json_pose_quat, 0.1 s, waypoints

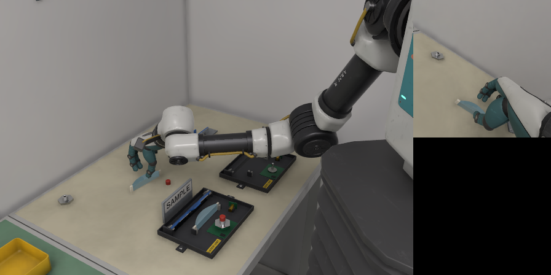R 475 -511 843, 10 -10 -99, 67 -73 14, 29, tips 15 25 124, 23 68 126, 7 69 125, -10 41 66, -21 39 60. Base. Camera 388 471 1477, -8 -87 -48, -100 9 -1
{"arm": {"position": [0.475, -0.511, 0.843], "rotation": [0.064, 0.930, 0.361, 0.026], "gripper": 0.029, "thumb": [0.015, 0.025, 0.124], "index": [0.023, 0.068, 0.126], "middle": [0.007, 0.069, 0.125], "ring": [-0.010, 0.041, 0.066], "little": [-0.021, 0.039, 0.060]}, "base": [0.000, 0.000, 0.000]}

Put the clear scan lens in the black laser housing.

{"arm": {"position": [0.482, -0.504, 0.844], "gripper": 0.028, "index": [0.024, 0.069, 0.125], "little": [-0.022, 0.039, 0.059]}, "base": [0.000, -0.001, -0.009]}
